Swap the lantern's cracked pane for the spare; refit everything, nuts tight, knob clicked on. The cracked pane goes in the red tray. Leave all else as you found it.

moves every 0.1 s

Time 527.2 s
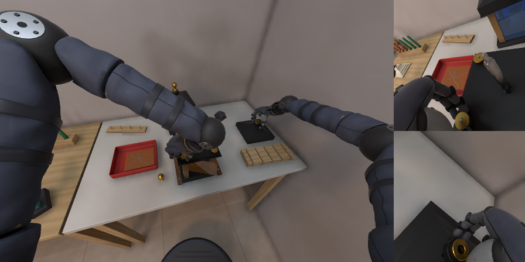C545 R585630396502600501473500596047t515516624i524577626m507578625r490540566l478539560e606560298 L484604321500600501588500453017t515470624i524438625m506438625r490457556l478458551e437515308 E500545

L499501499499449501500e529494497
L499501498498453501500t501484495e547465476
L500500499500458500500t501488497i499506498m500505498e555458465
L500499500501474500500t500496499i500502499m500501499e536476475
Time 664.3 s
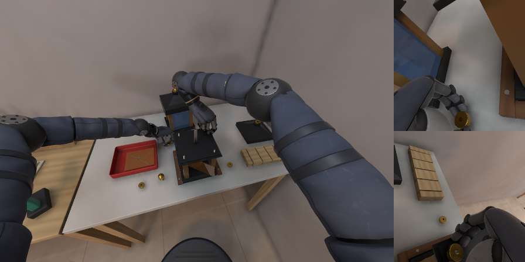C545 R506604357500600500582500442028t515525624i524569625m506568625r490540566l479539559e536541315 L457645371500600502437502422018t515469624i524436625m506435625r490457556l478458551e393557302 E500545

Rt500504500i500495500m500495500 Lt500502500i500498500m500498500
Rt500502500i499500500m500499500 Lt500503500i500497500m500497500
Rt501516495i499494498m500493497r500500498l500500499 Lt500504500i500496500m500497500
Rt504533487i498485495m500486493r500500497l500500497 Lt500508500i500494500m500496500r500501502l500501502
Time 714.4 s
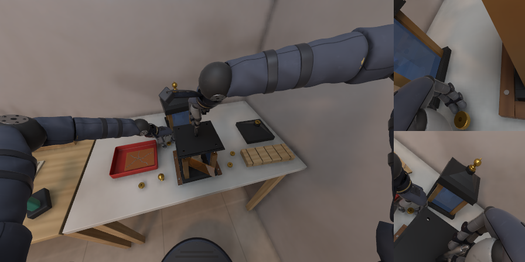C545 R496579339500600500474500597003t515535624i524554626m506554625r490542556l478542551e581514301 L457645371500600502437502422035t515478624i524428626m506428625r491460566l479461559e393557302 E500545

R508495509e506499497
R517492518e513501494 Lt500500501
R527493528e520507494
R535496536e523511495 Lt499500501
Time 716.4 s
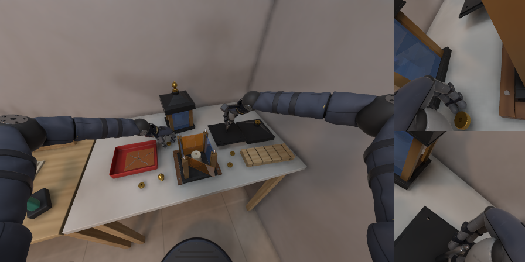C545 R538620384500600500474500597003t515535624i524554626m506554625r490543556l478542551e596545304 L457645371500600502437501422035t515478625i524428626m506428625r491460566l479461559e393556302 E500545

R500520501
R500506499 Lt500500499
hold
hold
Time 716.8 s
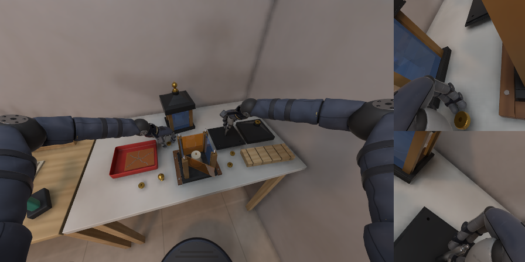C545 R538626384500600500474500597003t515535624i524554626m506554625r490543556l478542551e596548305 L457645371500600502437501422035t515478624i524428626m506428625r491460566l479461559e393557302 E500545

R500499500
hold
R500501500
R500505499501500501500 Lt500499501
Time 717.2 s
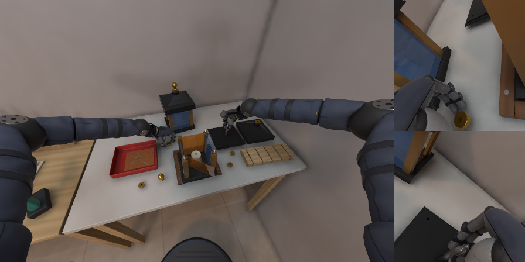C545 R538626384500600500474500597003t515535624i524554626m506554625r490543556l478542551e596548305 L457645371500600502437502422035t515478624i524428626m506428625r490460566l479461559e393557302 E500545

R500508498503499501500
R501509497503499501500
R500508498t500505499i499497499m500499500
R500504499501500500500t500499500i500499500m500499500
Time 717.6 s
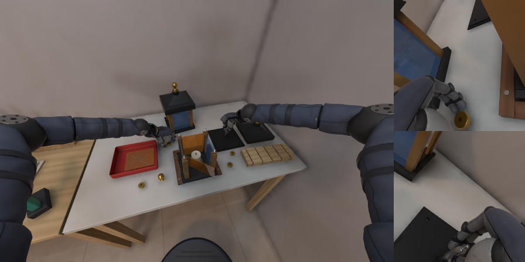C545 R538630383498600503473497596004t515535624i524554626m506554626r490543556l478542551e597551304 L457645371500600502437501422034t515478625i524428626m506428625r490460566l479461559e393557303 E500545

Rt500499500i500502500m500502500
Rt500498500i500503500m500503500
Rt500497500i500504500m500504500
Rt500493500i500511500m500510500r500499502l500499501
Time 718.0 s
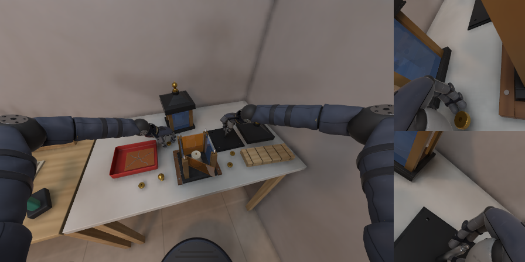C545 R538630383499600504473496596009t515533625i524557626m506557626r490543556l478542551e597551304 L457645371500600502437502422034t515477625i524428626m506428625r491460566l479461559e393557303 E500545

Rt500493500i500511500m500511500r500500504l501497503
Rr500499504l500499504
Rt500498500l500499503
Rr500497504l500501504
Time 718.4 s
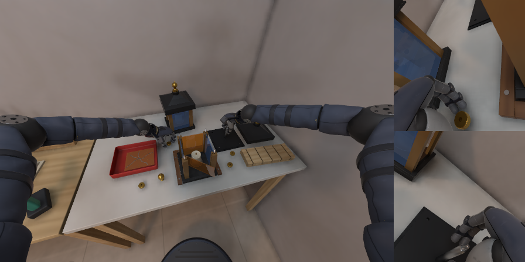C545 R538630383499600504473496596026t515526625i524568626m506567626r490542560l478540555e597551304 L457645371500600502437502422034t515477625i524428626m506428625r490460566l479461559e393557303 E500545

Rr500498504l501499504
Ri500499500r500499505l501499504 Lt500501500
Rr500500502
Rr500500502
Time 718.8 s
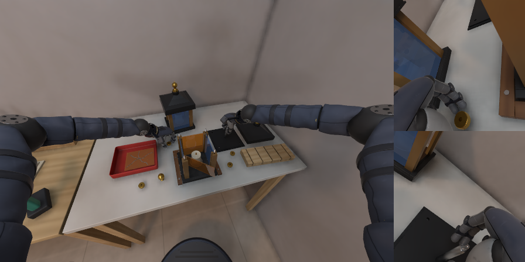C545 R538630383499600504473496596026t515526625i524567626m506568626r490540566l479539559e597551304 L457645371500600502437502422034t515478624i524428626m506428625r490460566l479461559e393557303 E500545

hold
hold
L500487500
L500472500t500496500i500505500m500504500
L500459501501500500500t500495500m500505500
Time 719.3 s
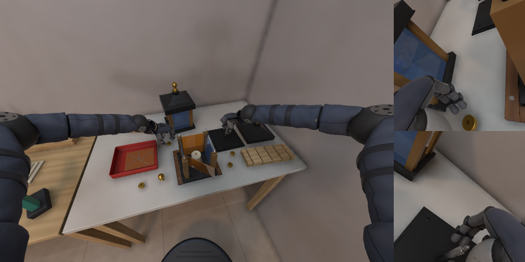C545 R538630383499600504473496596026t515526625i524567626m506568626r490540566l479539559e597551304 L457637370500600502437502422031t515476625i524431626m506430625r491460566l479461559e392554301 E500545

L500456500t500494499i499503499m500502499
L501450500t502479494i499510497m499509497r500499498l500500498e493474492
L500447500t500499500i500501500m500501500r499500500l500500501
L501446499t500505501i500498501l500500501
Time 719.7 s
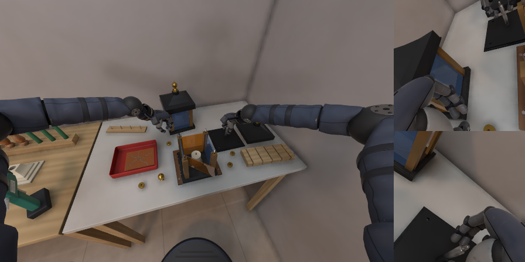C545 R538630383499600504473496596026t515526625i524567626m506568626r490540566l479539559e597551304 L457616371500600503437502422014t516466623i523437624m506436624r490460565l479461559e388544298 E500545

L502448497r500500501
L505454493500499499500e497478492
L510461488
L516471481500498499500
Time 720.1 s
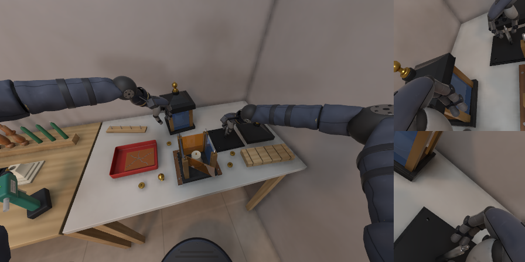C545 R538630383499600504473496596026t515526625i524567626m506568626r490540566l479539559e598551304 L460597367501600503438503422025t515473624i523433625m506433625r490460566l479461560e386535294 E500545

L522479474501497498500
L527488467501496497500
L531495462502496496500
L534499459502496496500e506490501
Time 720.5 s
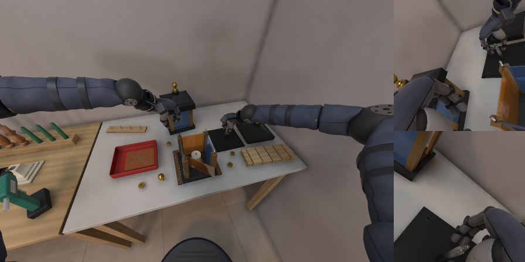C545 R538630383499600504473496596026t515526625i524567626m506568626r490540566l479539559e597551304 L472593353506600506443508418025t515473624i523433625m506433625r490460566l479461560e386530292 E500545

L535500458502495496500
L536500457501495496500
L535501458501495496500
L533503460502495497500
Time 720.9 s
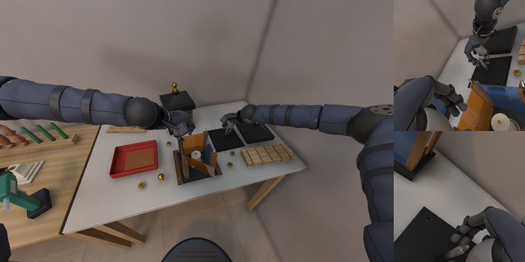C545 R538630383499600504473496596026t515526625i524567626m506568626r490540566l479539559e597551304 L487593335510599509449513415025t515473624i523433625m506433625r490460566l479461560e391528296 E500545

L531507463502496497500e526501519
L527514468501497497500e527505520
L521522475501497498500e525514521
L512527486e518519517
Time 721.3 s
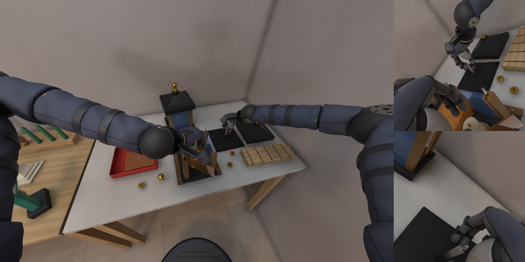C545 R538630383499600504473496596026t515526625i524567626m506568626r490540566l479539559e597551304 L498600323513598512454517413025t515473624i523433625m506433625r490460566l479461560e402531304 E500545

L504527494500499499500e509521511
L500518498e503513505
hold
hold
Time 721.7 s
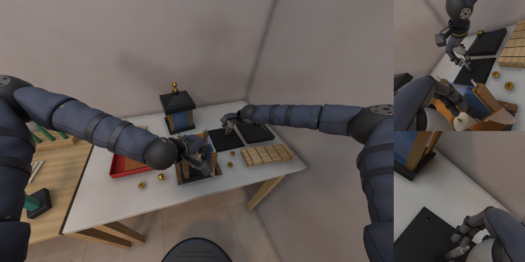C545 R538630383499600504473496596026t515526625i524567626m506568626r490540566l479539559e598551304 L498606322514598512454517413025t515473624i523433625m506433625r490460566l479461560e405537307 E500545

hold
hold
hold
L500500501
L500499501
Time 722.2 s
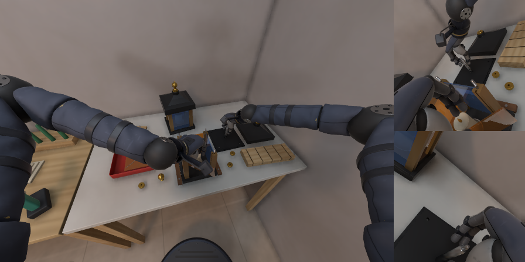C545 R538630383499600504473496596026t515526625i524567626m506568626r490540566l479539559e598551304 L498606322514598512455517413025t515473624i523433625m506433625r490460566l479461560e405536307 E500545

hold
hold
hold
L501509501
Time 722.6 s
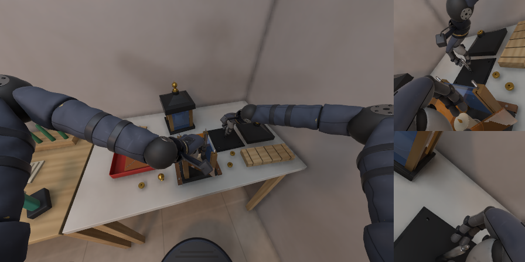C545 R538630383499600504473496596026t515526625i524567626m506568626r490540566l479539559e597551304 L498606322514598512454517413025t515473624i523433625m506433625r490460566l479461560e404536307 E500545

L502518502
L502521502501500500500
L502518502
L502516501
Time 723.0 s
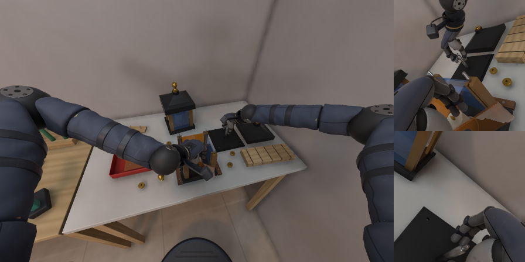C545 R538630383499600504473496596026t515526625i524567626m506568626r490540566l479539559e597551304 L499614323514598513454518413025t515473624i523433625m506433625r490460566l479461560e406543309 E500545

L502515501e505508504
L502515502e506510503
L502514502e503509503
L501509501e502508501
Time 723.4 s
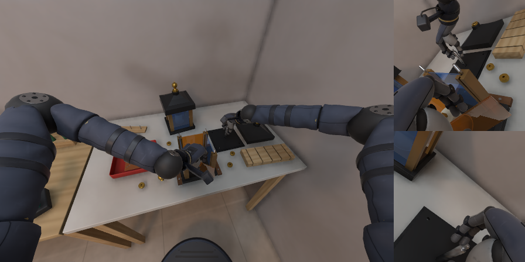C545 R538630383499600504473496596026t515526625i524567626m506568626r490540566l479539559e597551304 L500621324514598513454518413025t515473624i523433625m506433625r490460566l479461560e408548310 E500545

hold
hold
Lt500496500i500504500m500503500
Lt500495500i500505500m500504500
